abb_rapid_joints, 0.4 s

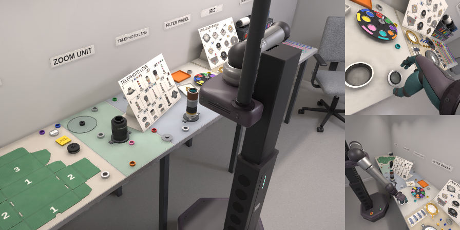R joints 86 89 28 67 -3 -1 -48, 343 -544 46, 0 0 -100, 76 -64 0, 70, tips 15 4 124, 24 89 125, 6 90 125, -10 40 66, -21 39 59. Torso joints 913. Base. Camera -538 1065 1056, 55 -61 -57, -73 -69 3
MoveAbsJ [85.8,88.7,27.9,67.0,-3.0,-0.6,-48.3], vmax, fine, tool0;
g_MoveTo 70.3;
Set_thumb [15.1,4.1,124.3];
Set_index [23.7,89.3,125.3];
Set_middle [6.0,89.5,125.4];
Set_ring [-9.7,40.4,65.8];
Set_little [-21.3,39.1,59.3];
Set_torso [912.5];
Set_base [0.0,0.0,0.0];

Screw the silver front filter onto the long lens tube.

MoveAbsJ [85.7,92.5,28.7,63.4,-4.1,-0.6,-49.1], vmax, fine, tool0;
g_MoveTo 70.2;
Set_thumb [15.2,4.1,124.3];
Set_index [23.7,89.4,125.3];
Set_ring [-9.7,40.1,65.9];
Set_little [-21.2,39.2,58.8];
